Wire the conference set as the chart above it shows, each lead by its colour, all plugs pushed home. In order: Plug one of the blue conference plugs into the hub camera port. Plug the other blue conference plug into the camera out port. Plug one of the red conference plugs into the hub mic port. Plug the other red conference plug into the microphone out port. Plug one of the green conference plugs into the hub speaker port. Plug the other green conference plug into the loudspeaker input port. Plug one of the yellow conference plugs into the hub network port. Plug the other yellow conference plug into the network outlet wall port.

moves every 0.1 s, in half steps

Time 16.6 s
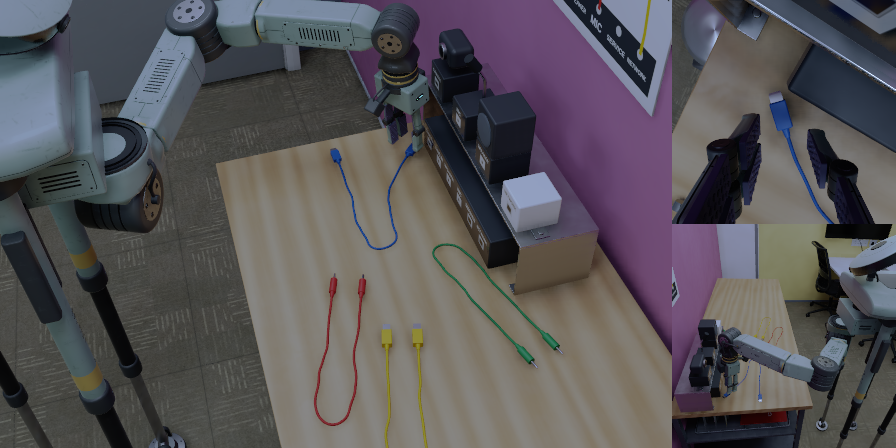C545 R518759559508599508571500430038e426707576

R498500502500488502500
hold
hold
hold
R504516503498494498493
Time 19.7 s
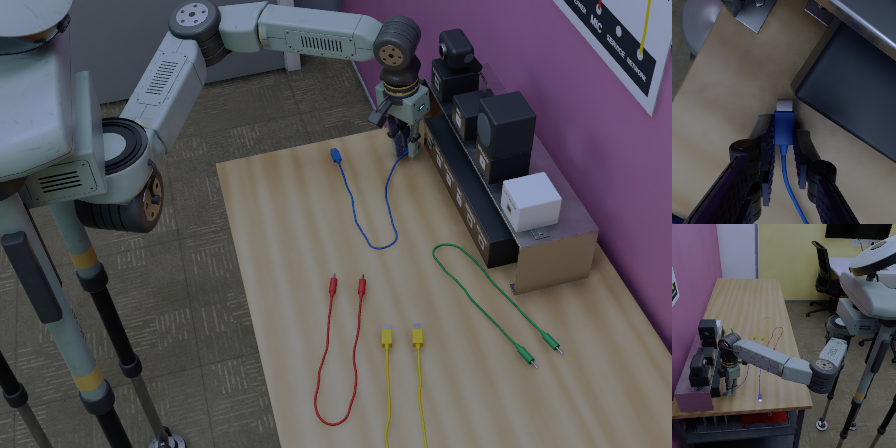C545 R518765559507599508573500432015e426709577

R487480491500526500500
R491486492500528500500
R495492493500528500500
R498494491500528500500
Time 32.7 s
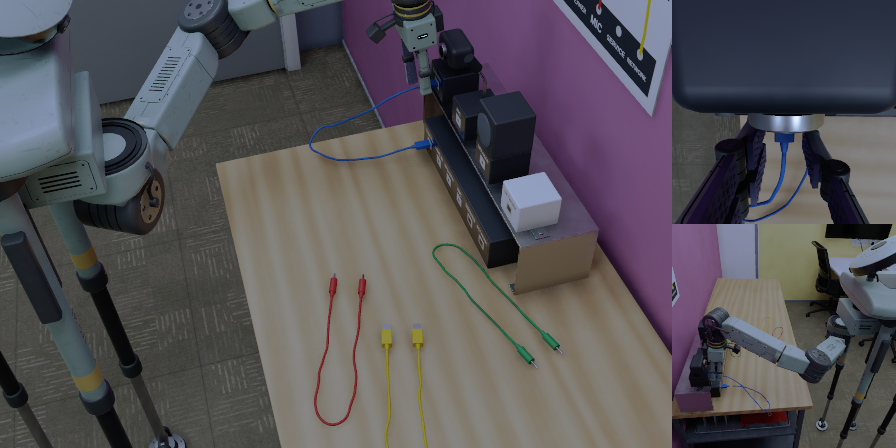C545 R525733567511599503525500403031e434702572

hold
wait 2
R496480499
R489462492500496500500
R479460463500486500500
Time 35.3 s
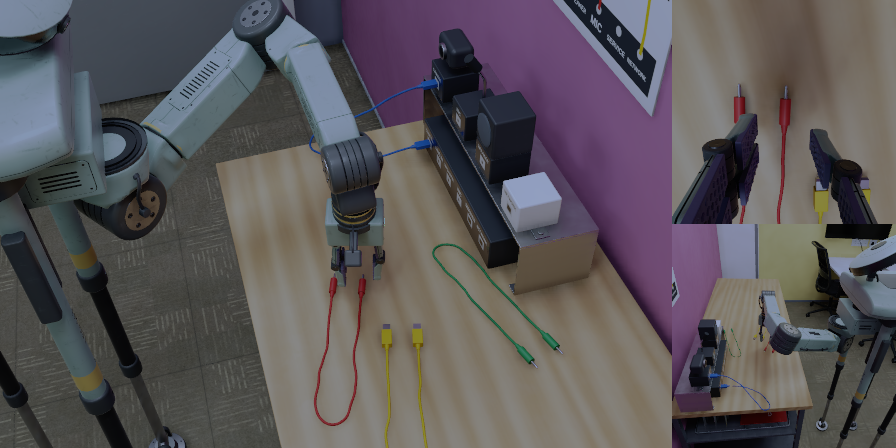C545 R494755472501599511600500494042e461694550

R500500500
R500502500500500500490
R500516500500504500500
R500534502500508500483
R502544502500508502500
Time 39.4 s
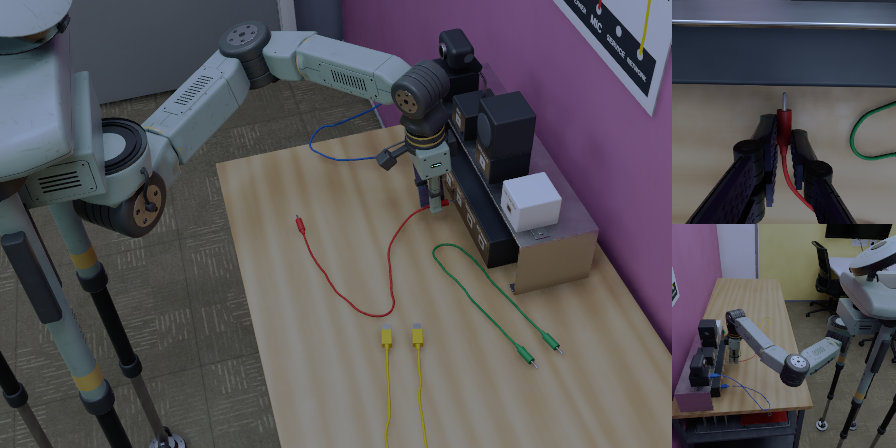C545 R527760516510599503526500404011e450716567

R514500503
R512500502
R510500502
R508500502
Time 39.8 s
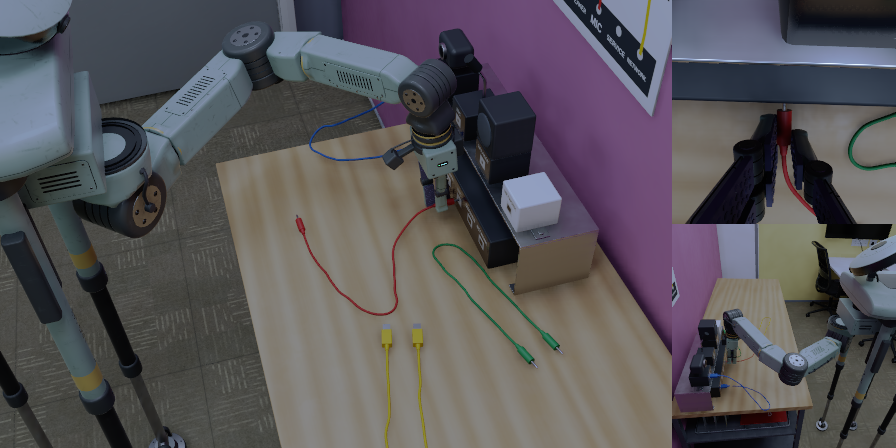C545 R529760516510599503527500404011e451716566

hold
hold
R508500502
R512500502
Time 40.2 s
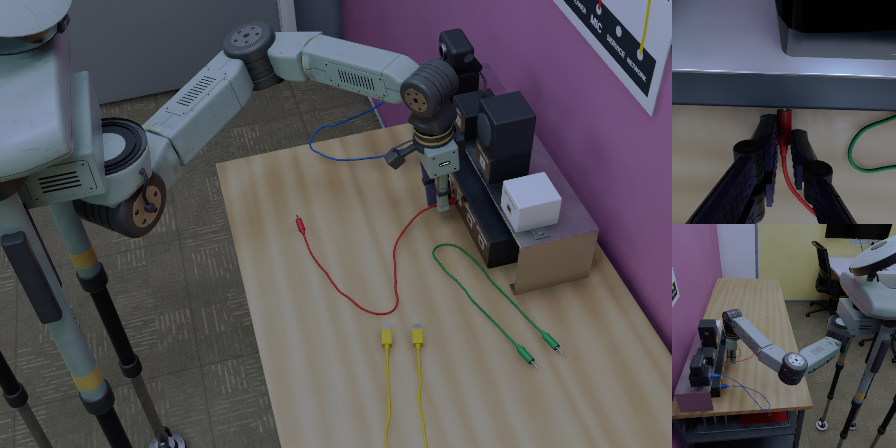C545 R530760516510599503527500404011e451716566

R514500503
R514500503
R518500504
R520500504
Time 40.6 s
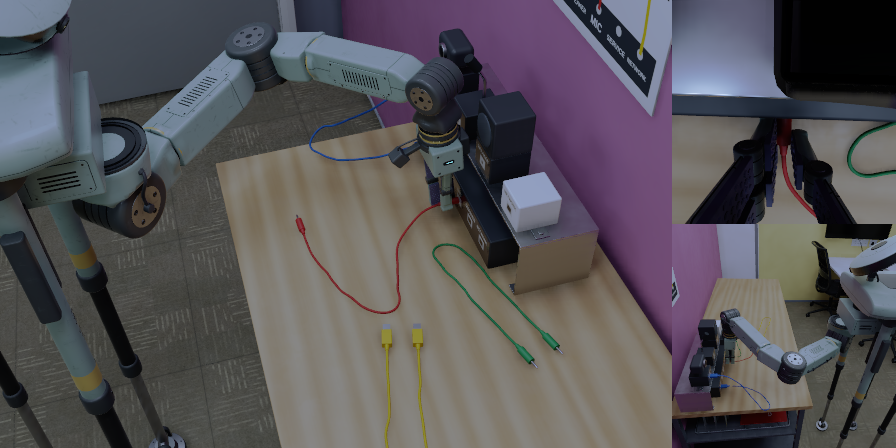C545 R532760517509600503527500404011e453716565

hold
hold
hold
R504500501
R498500500
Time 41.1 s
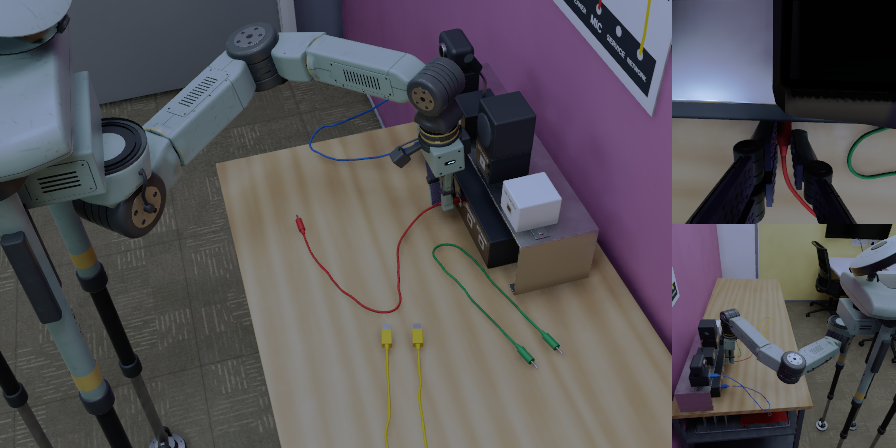C545 R532760517509600503527500404011e453715565

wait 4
R498498498
hold
hold
R496498497500500500516
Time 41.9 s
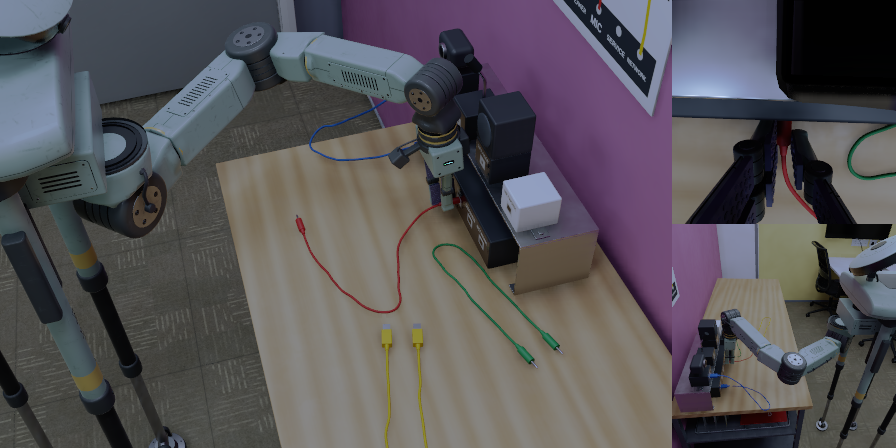C545 R532761517510599503527500404011e452716565

hold
hold
hold
hold
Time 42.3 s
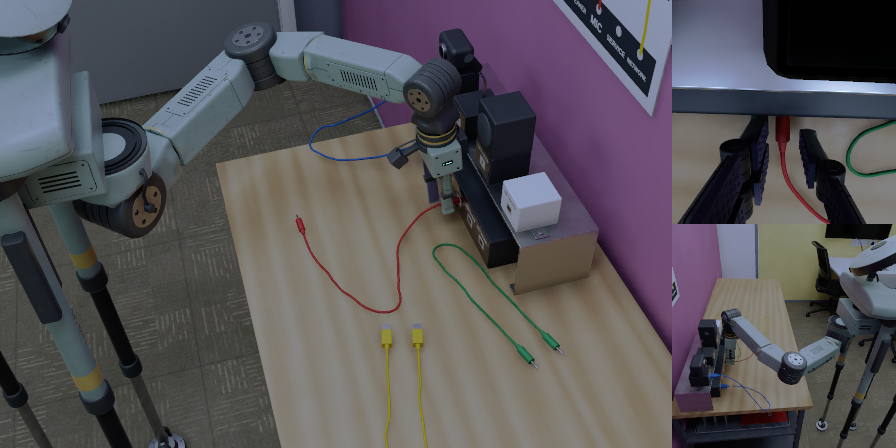C545 R531760516510599503527500404027e452715565

hold
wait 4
R502500502
hold
hold
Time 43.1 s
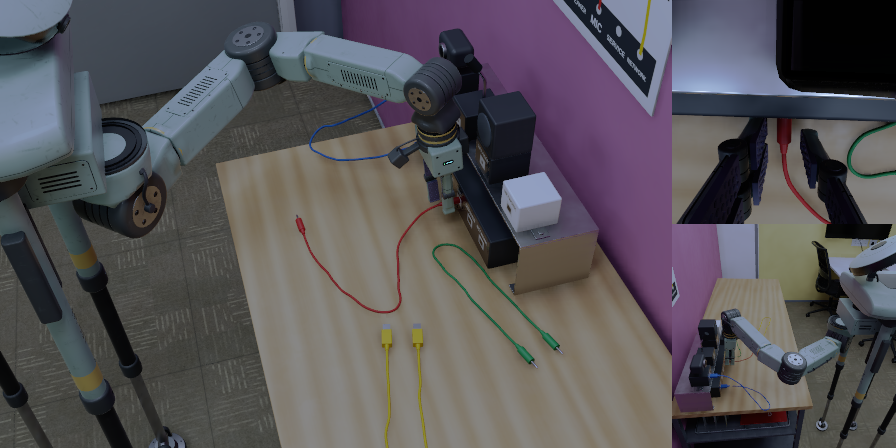C545 R532760517510599503527500404027e452715565

hold
R495482497
R484462497500496500503
R458452494500478500500
R428458491500456500505e460460516
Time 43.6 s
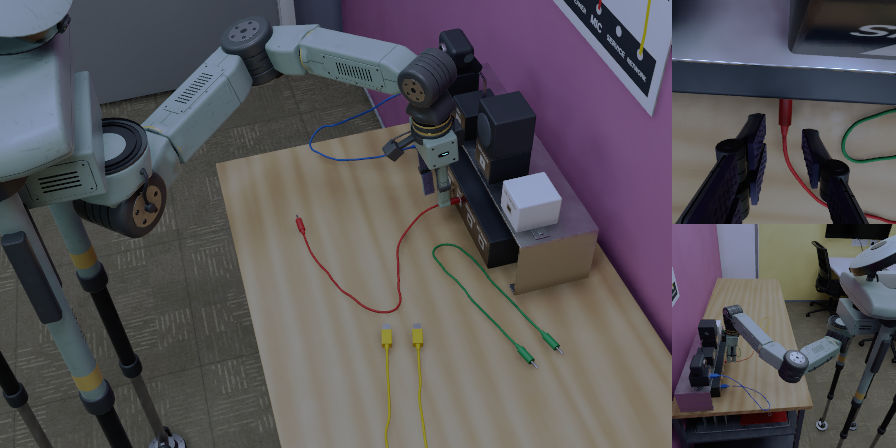C545 R528754516510599504533500406030e450712566

R400478488500432500500e442458525
R382496488500414502504e433462527
R372508488500406502500
R374510489498406502505
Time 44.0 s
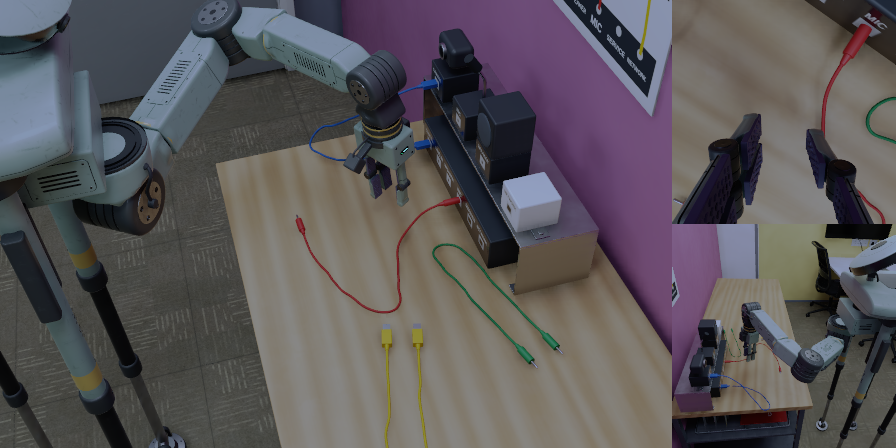C545 R505752514507599509577500437036e437704571

R372510486498406502500
R374510487500406502503
R384510487500414502500
R400508490497426504500
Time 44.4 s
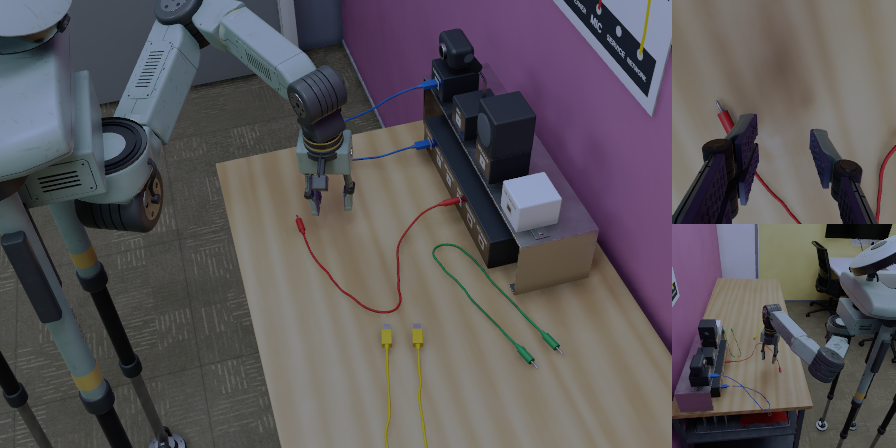C545 R480754511502599511600499496043e422697574

R426506493497444504500
R450504496499462504500
R474502497500480502500
hold
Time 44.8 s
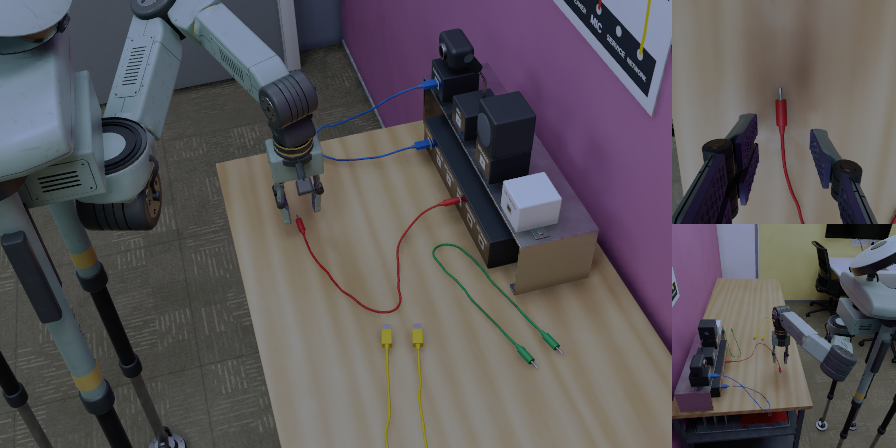C545 R469755510498599510597500525043e414694575

hold
hold
R500518500500500500490
R498536500500498500483
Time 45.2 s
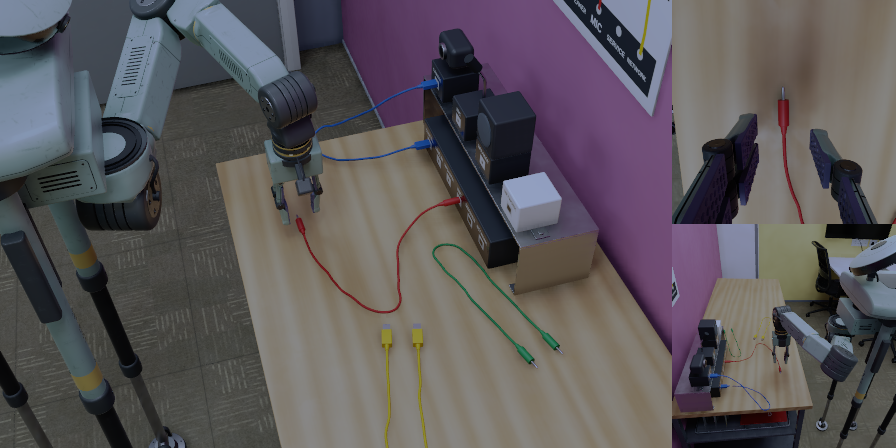C545 R469756510497599510597500525042e414694575

R498546500
R498544500
R500540500
R500530500
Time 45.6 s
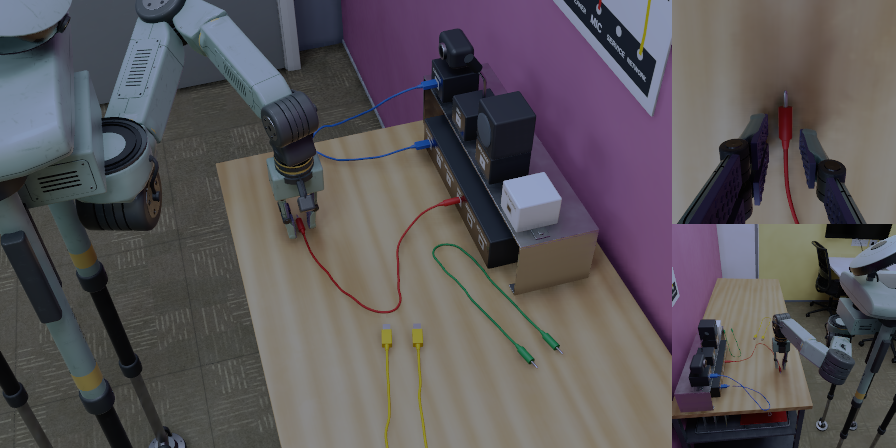C545 R469765510497599510596500526026e416698576

R500516500
hold
R500504500500498500475
hold
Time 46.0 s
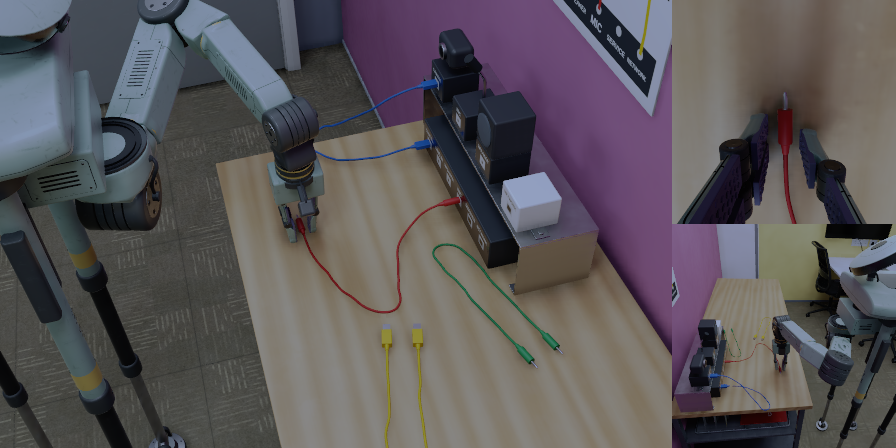C545 R469767510497599510596500526025e416698576

hold
R502502500500500500500
hold
hold
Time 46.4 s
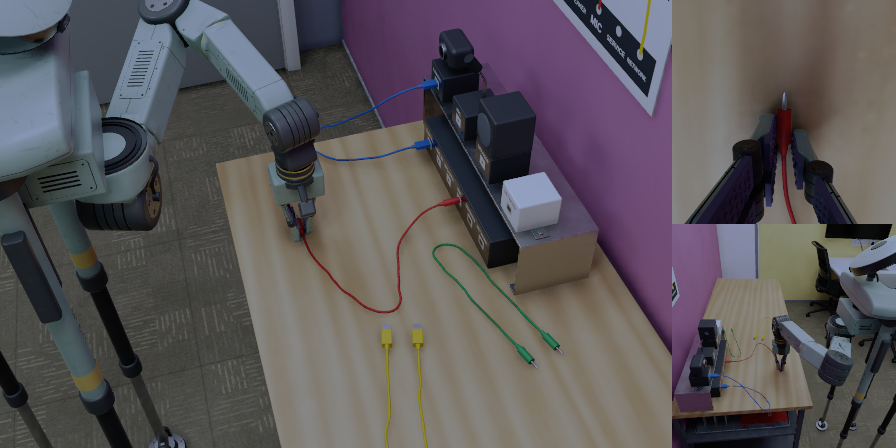C545 R468767510496599510596501527011e416698576

hold
hold
hold
hold
R502484500
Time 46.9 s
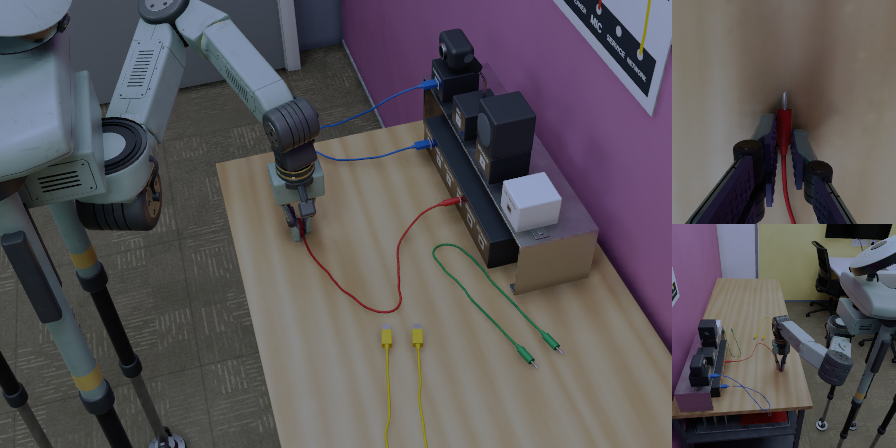C545 R469767510497599510596501527011e416698576

R505462503500504498500
R520442512501520496500
R538434522501538494500
R562432535500560490500
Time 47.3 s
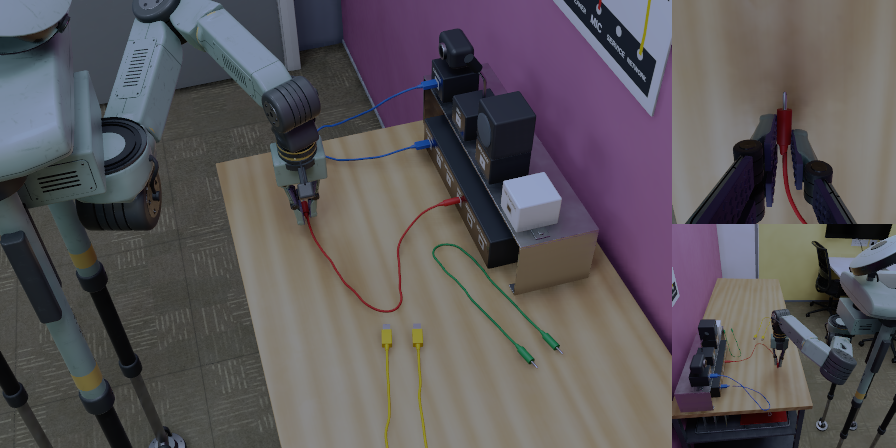C545 R473757513501599510599498513011e414697576

R579436545500578488500
R588438549499586485500
R590438549495586485500
R588438549493586484500e517544508
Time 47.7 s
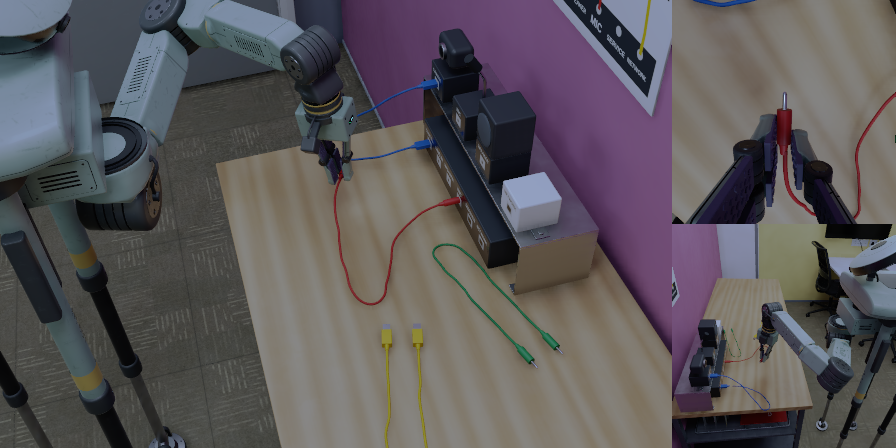C545 R490743522514599503590488457011e416706578

R588438549493586484500e514514501
R588438549491588486500e527504495
R588442547490584490500e549510492
R587464542489570492500e554500486
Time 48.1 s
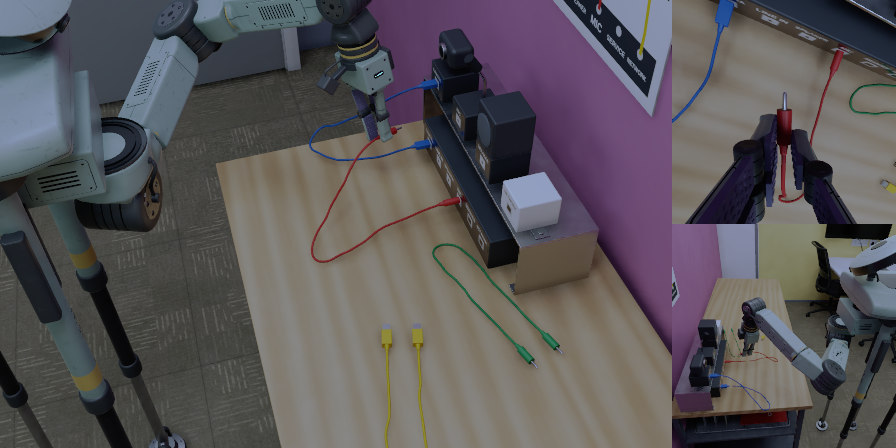C545 R508730532519597484547477415011e423709578

R583492535493550494500e555492483
R568518526497528495500e544500486
R556532517e535512491
R542528513e530512492
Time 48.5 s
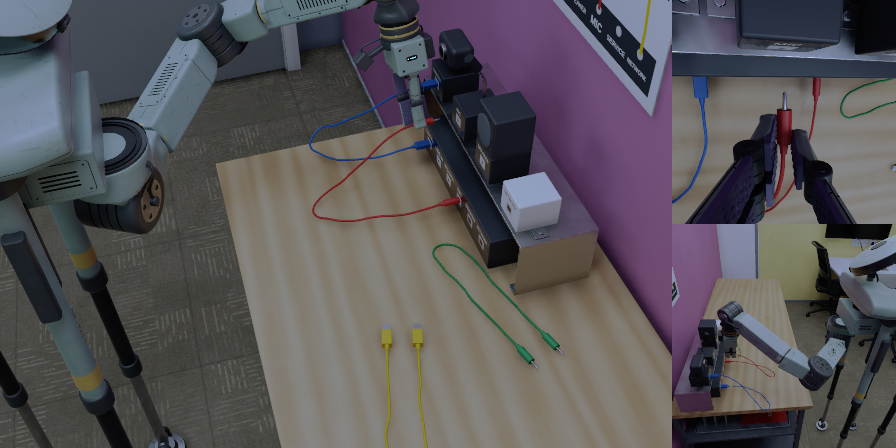C545 R522732538517596476525472407011e432709575

R531514506
R518506504
hold
hold
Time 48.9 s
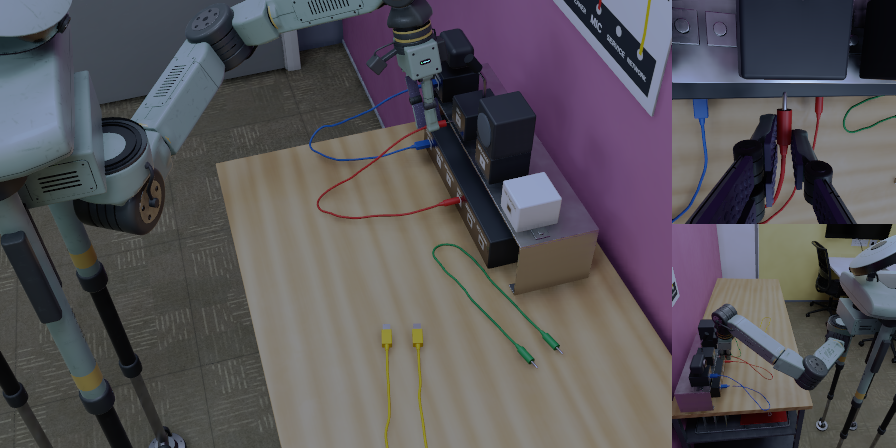C545 R527734538517596477525473407011e435710574

hold
R505500503500498500500
R513500505
R515500505
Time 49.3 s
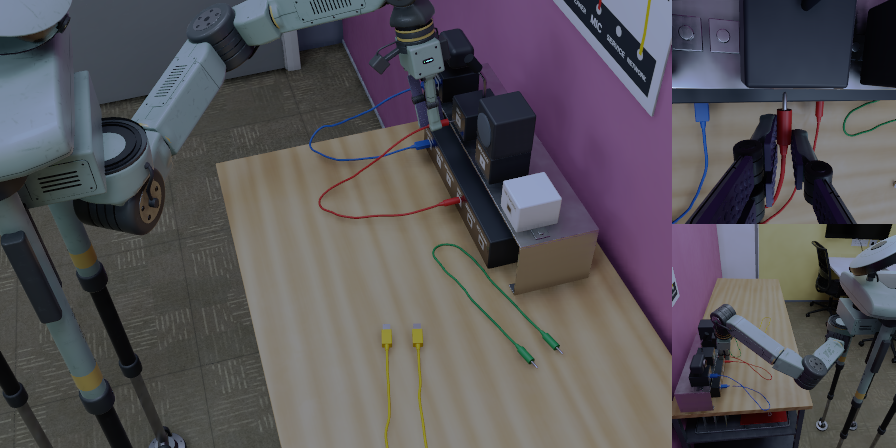C545 R528734539517596477526473407011e436710573

R512500502
R510498502
R510500502
R507500504500498500500
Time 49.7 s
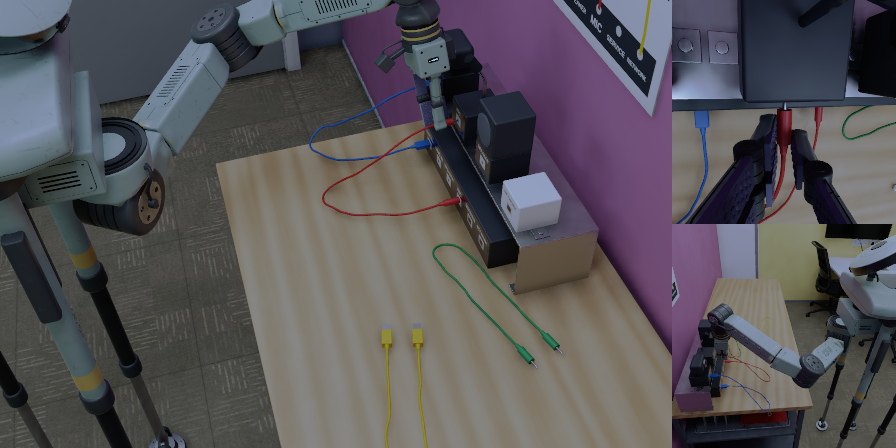C545 R530734539517596476526473407011e438710572

hold
hold
R507500504
R511500504
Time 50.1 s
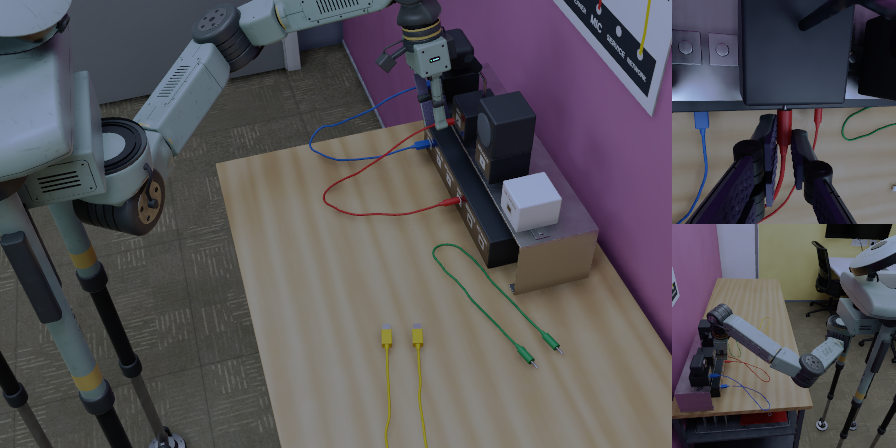C545 R531734539517596476526472407011e439710572

R515500505
R513500505
R517500506
R519500506
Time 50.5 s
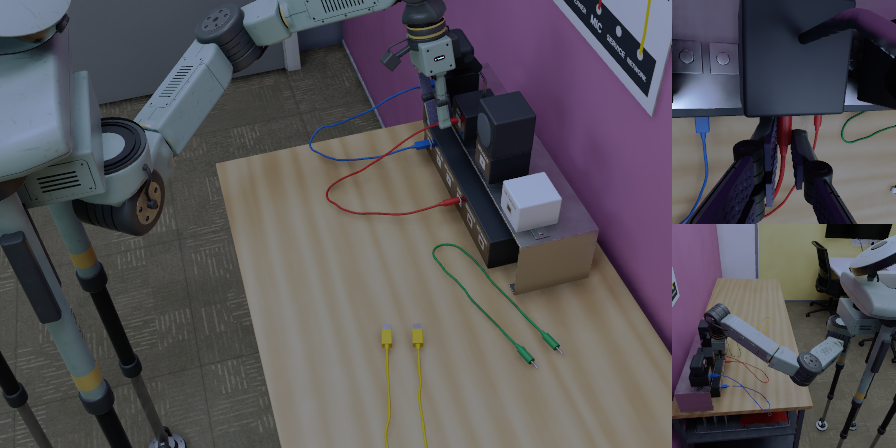C545 R532734540516596476526473407011e440709571

hold
hold
hold
R504500503
R498500500
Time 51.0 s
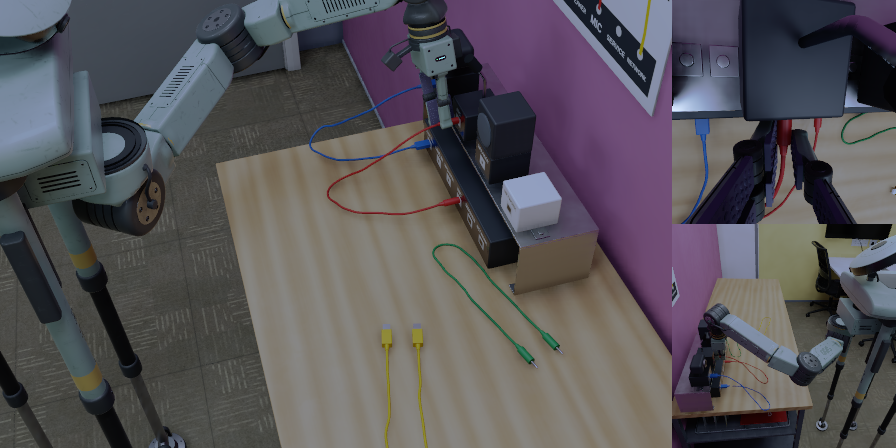C545 R532734540516596476526473407011e441709571

hold
R498500500
hold
hold
R498500500500500500516
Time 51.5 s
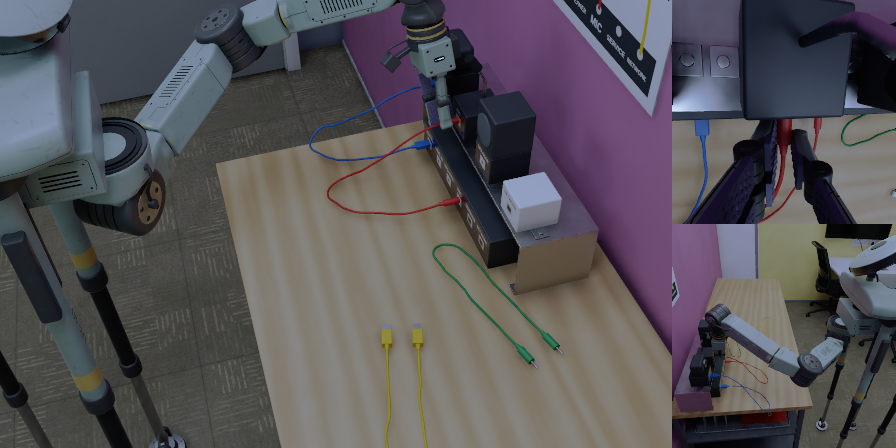C545 R532734540518596477526473408011e440710571

hold
hold
hold
hold
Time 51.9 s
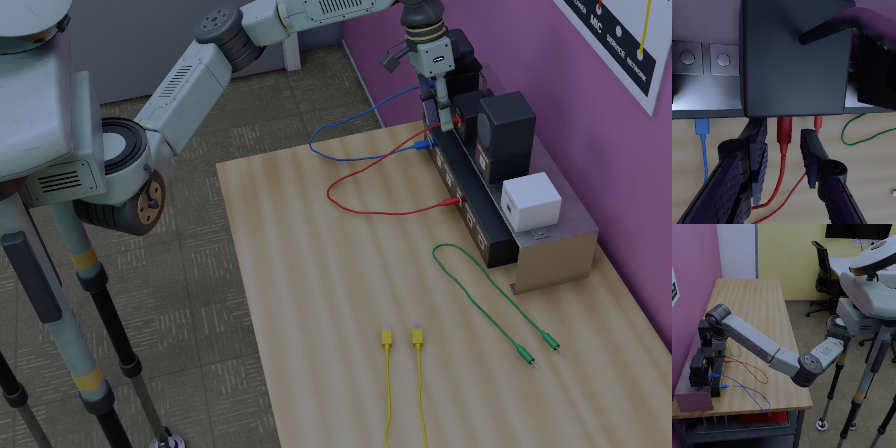C545 R532734540517596477526473408027e440710572

hold
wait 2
R496478499
R489460492500502500500
R484460460504508501500
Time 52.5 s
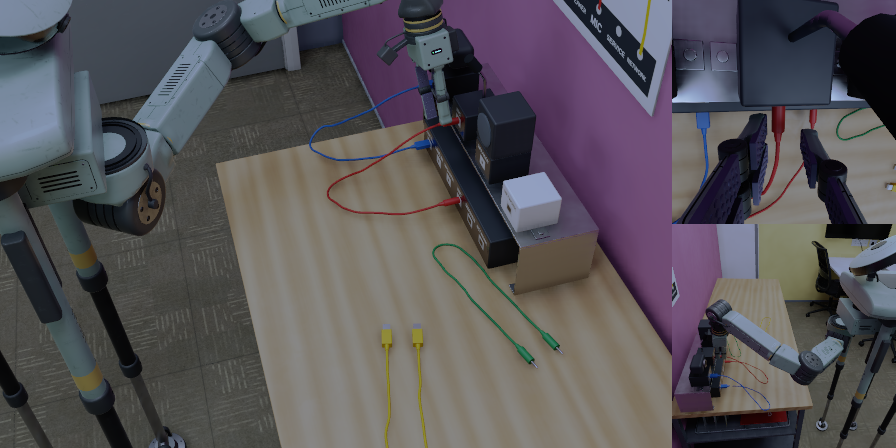C545 R531729539517596477526473407027e440707571

R478478426506516501500
R480504398508524502500
R483524384508528502500
R488536377508530502500
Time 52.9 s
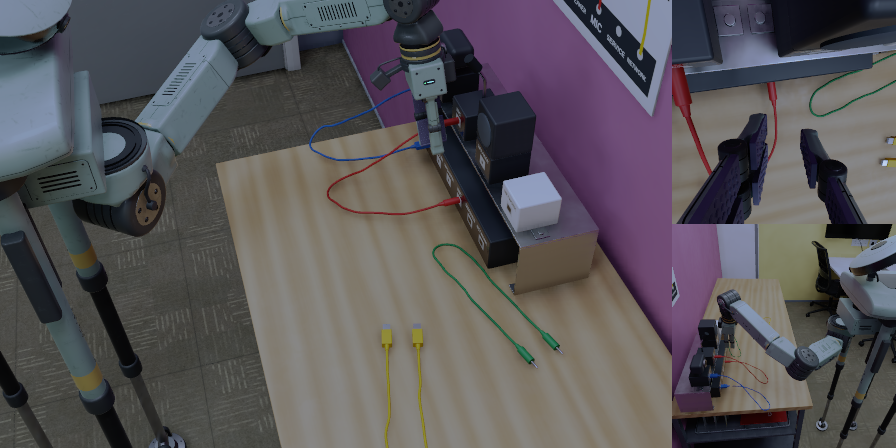C545 R527730517513597480509479403027e444705568

R490538378508528502500
R496538379510530502500
R503538376510530500500
R511538378508530500500
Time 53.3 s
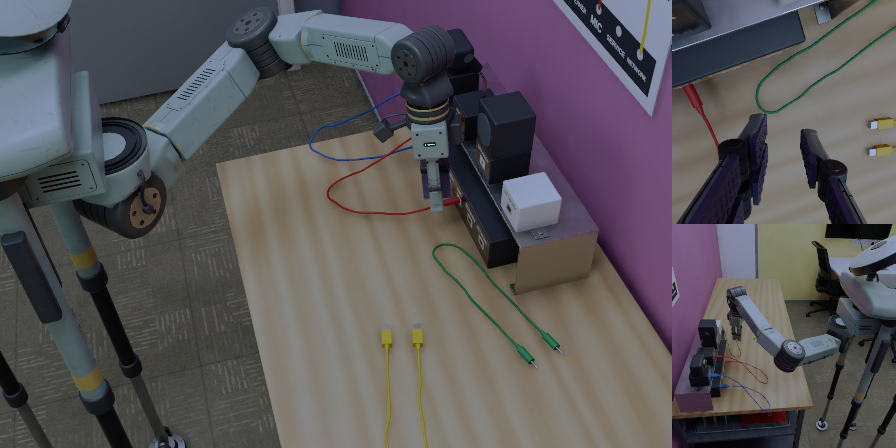C545 R526737495509598484491485402027e456706560

R517538379509530498500
R526538381509530498500
R537538381509532498503
R553536392507530497500
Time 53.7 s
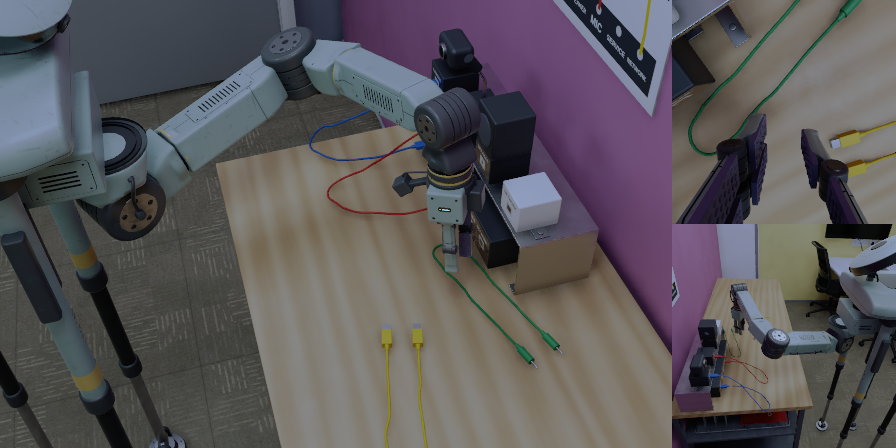C545 R532746467506599490467493406030e471706544

R569536402507528495508
R590532418507524495500
R605526438505520495509
R605520458503516495500
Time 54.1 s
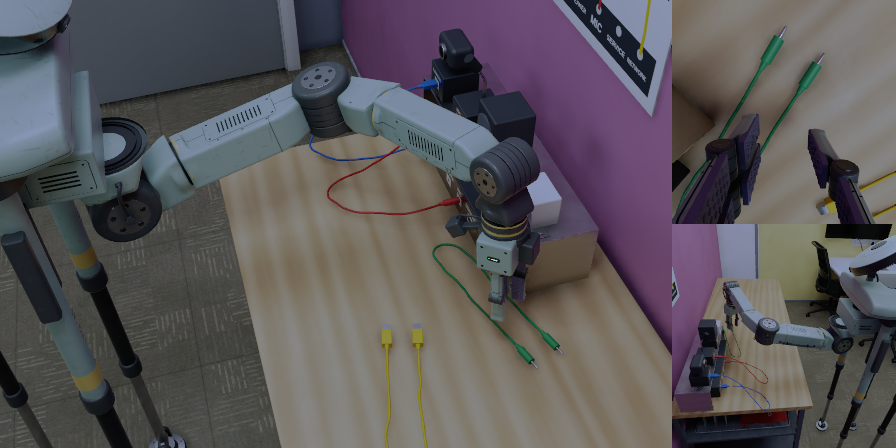C545 R551753451507600493451497413042e484708522

R595518473503514495505
R575512483503510495500
R551508490
R527502497501502496500
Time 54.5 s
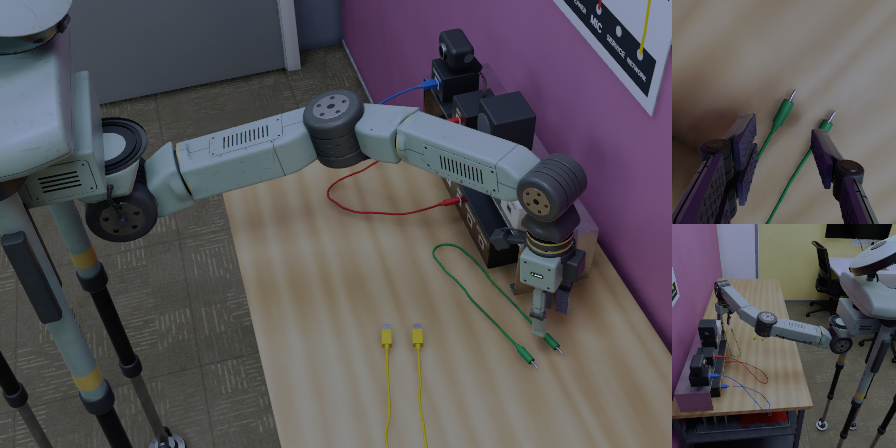C545 R564755447508600495446500416044e489710505

hold
hold
R502500502
R502504502500500500495
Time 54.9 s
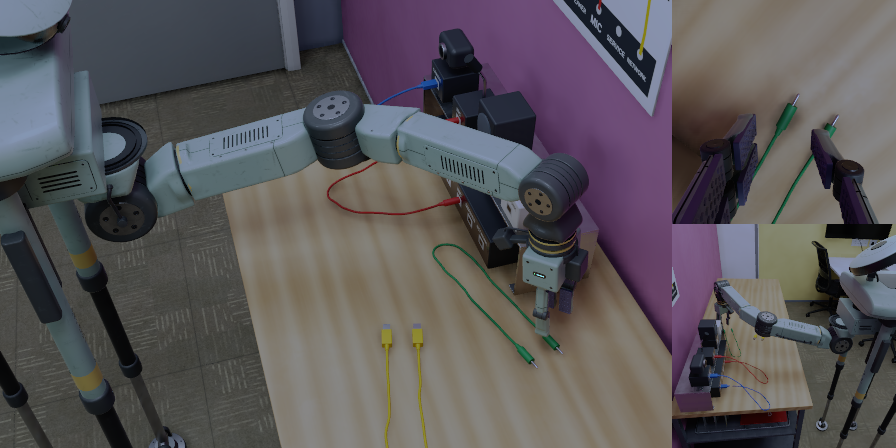C545 R565755447509599495445500416044e489710504

R502518502
R502534502500502500492
R502544502500504500500
R502544502
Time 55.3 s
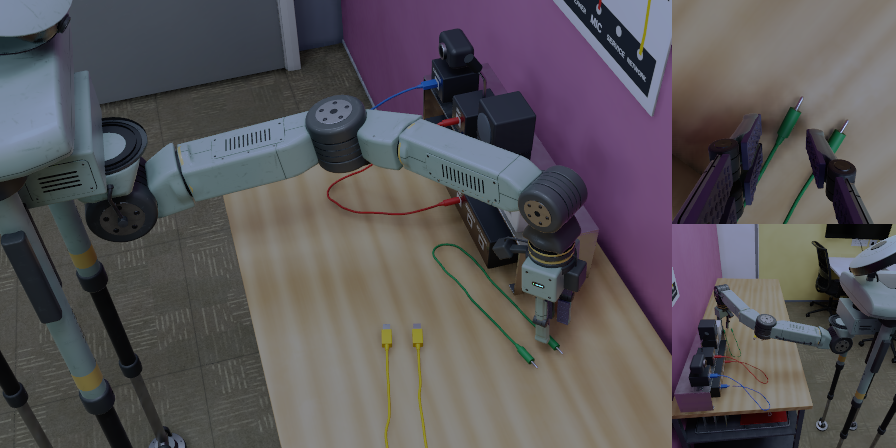C545 R565762447509599495444500417036e489713505

R500540502
R500530502
R500516500
R500506500
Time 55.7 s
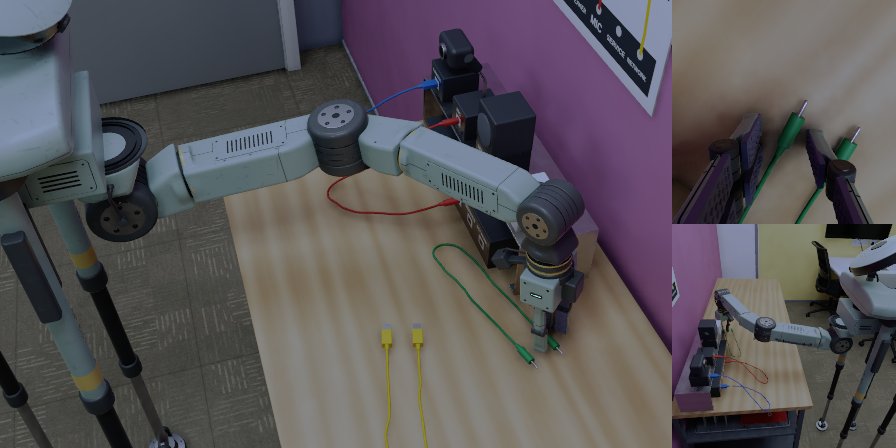C545 R565767447509599495444500417036e489716507

R500502500498500500464
hold
hold
hold
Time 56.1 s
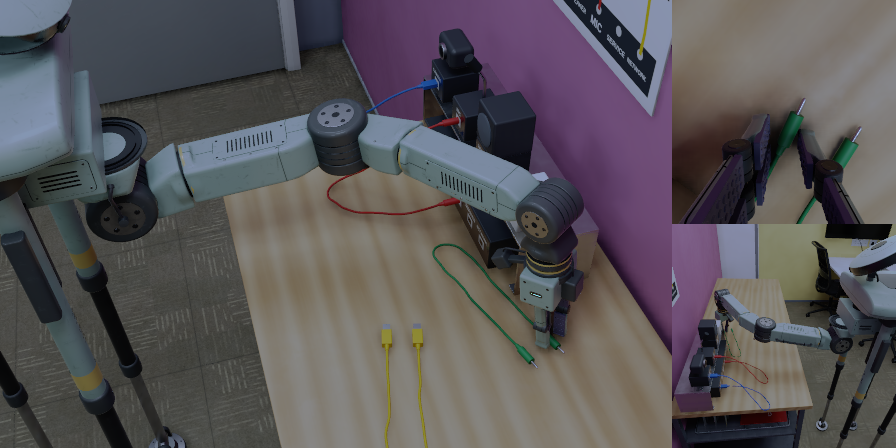C545 R565767448509599494444500417018e489716507

hold
R500502500
hold
hold
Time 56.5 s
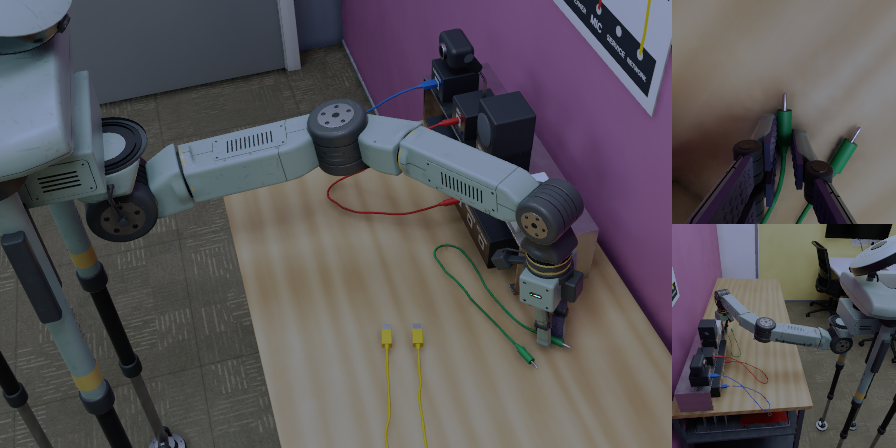C545 R565767447509599494444500417011e489716507

hold
hold
R500482500
R493462503502498500500
R474442509502492498500
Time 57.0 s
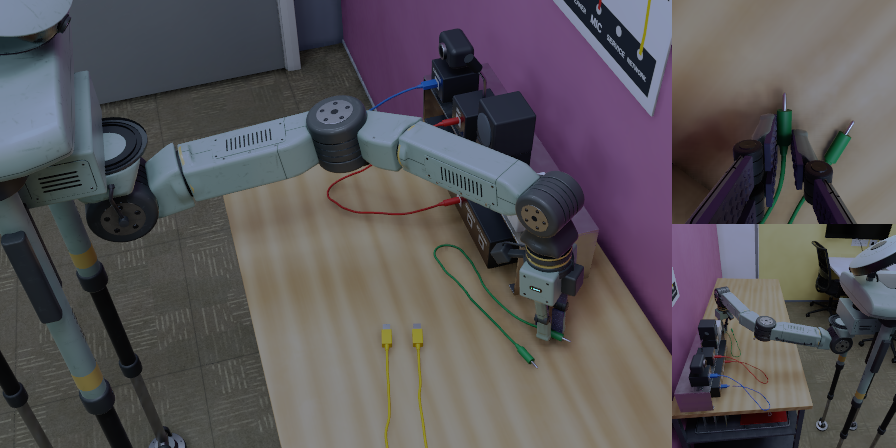C545 R564762448509599495445500417011e489714507

R447438520505484497500
R420442531507476495500
R406452540509472496500
R401460555511470498500
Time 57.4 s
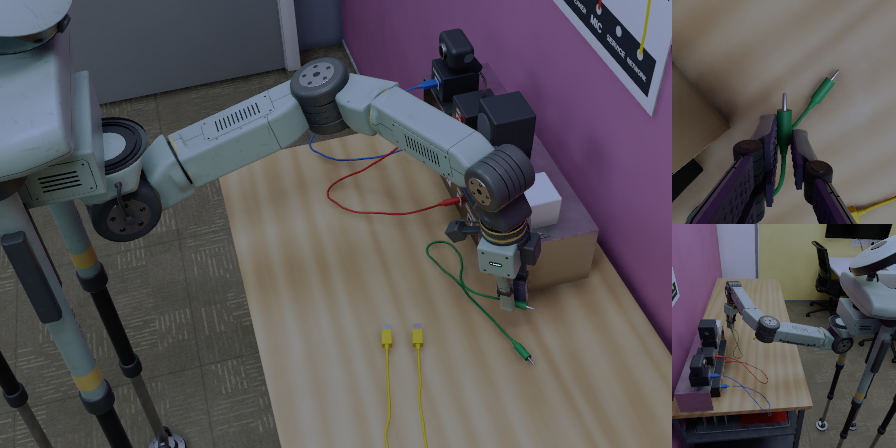C545 R550752453514599500457506410011e484706521

R404464570511470498500
R415472585510470500500
R425478595510472500500
R436484605508474502500
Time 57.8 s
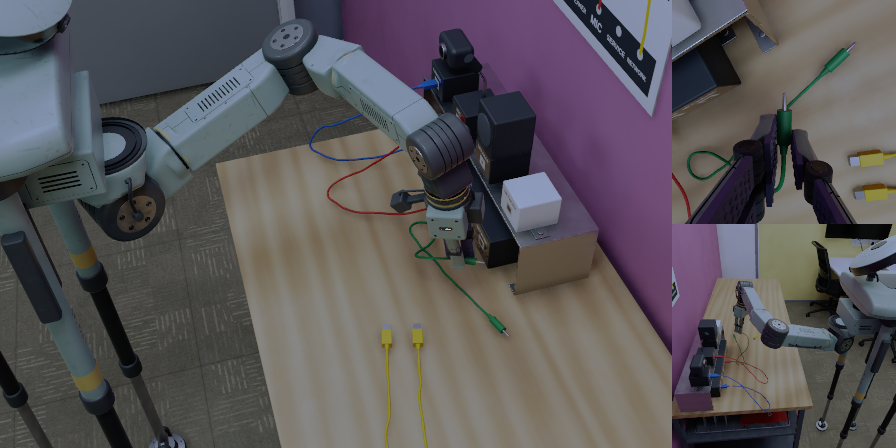C545 R531746472515598511479514403011e473698538

R445490609508476502500
R449494612510476500500
R448500614510474500500
R448508616510472502500
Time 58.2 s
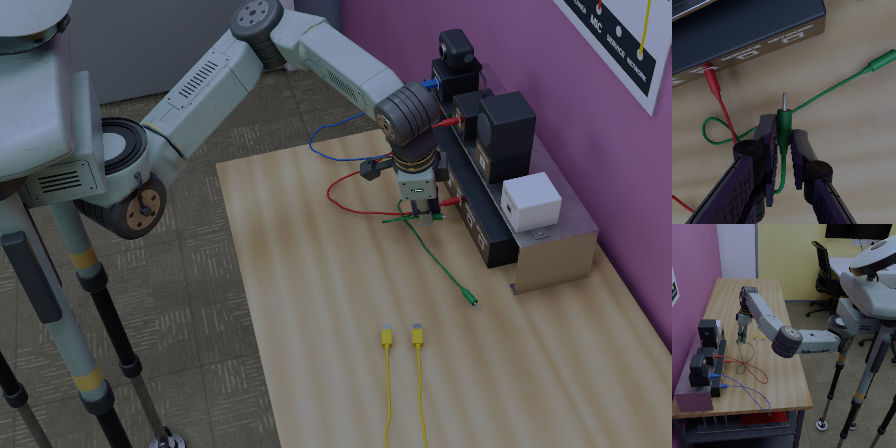C545 R520745495513597519496520402011e459695553

R452520613512470502500
R455532611514468503500
R460542606514466503500
R483548594510470502500
